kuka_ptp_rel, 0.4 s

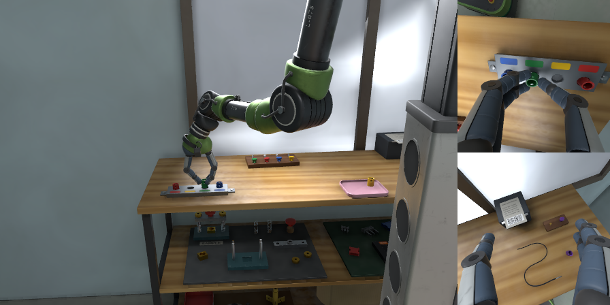R joints 2 -3 106 43 -64 70, 605 -174 203, 71 -6 -71, -9 -100 0, 126, tips 0 -75 146, 12 74 147, -12 74 147. L joints 45 6 81 -30 -69 -119, 363 564 44, 1 -11 -99, -18 98 -10, 10, tips 0 15 145, 12 -13 147, -12 -13 147. Torso joints 736. Base. Camera -615 285 494, 92 18 -34, 18 -98 -3

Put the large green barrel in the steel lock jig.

L: PTP_REL {A1 -0.04, A2 0.21, A3 -1.62, A4 -0.29, A5 1.21, A6 0.80}
L: GRIP(0.0)
